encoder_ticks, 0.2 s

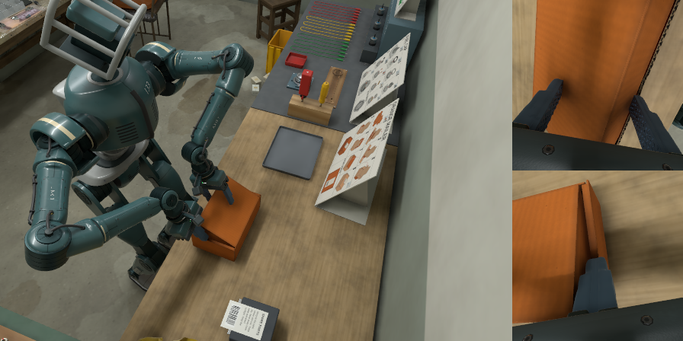R joints 97 49 -116 127 -126 58 -99, 436 -144 96, 44 17 -88, 19 -98 -10, 0. L joints 115 3 -123 110 82 -60 25, 411 -7 113, 36 5 -93, -92 -12 -37, 75. Torso joints 385. Base. Camera 804 -584 1100, -27 58 -77, 88 47 5
3155,2607,732,3487,614,2704,917,0,3357,2081,644,3303,2986,1362,2332,75,385,0,0,2048

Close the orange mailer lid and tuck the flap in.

3155,2603,732,3485,617,2704,915,0,3331,2098,654,3280,3038,1367,2276,88,385,0,0,2048
